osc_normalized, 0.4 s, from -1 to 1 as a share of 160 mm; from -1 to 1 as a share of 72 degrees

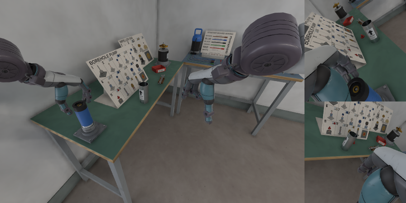R 614 -121 212, -1 1 -100, 91 42 0, 83, tips 22 -11 153, 24 129 153, 8 56 97. L 642 342 169, 2 0 -100, -96 29 -2, 67, tips 21 -14 153, 33 -101 155, 9 -102 154. Base. Camera 252 6 494, 80 6 -60, 7 -100 0

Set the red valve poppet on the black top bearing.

[0.049, 0.013, 0.006, 0.000, 0.000, -0.010, -0.40, 0.000, 0.024, 0.004, -0.002, -0.013, 0.004, 0.006, -0.004, -0.005, 0.000, 0.000, 0.047, 0.000, 0.000, 0.000, -0.12, 0.000, 0.000, 0.000, 0.000, -0.007, 0.000, 0.003, -0.006, 0.003, 0.000, 0.000, 0.000]
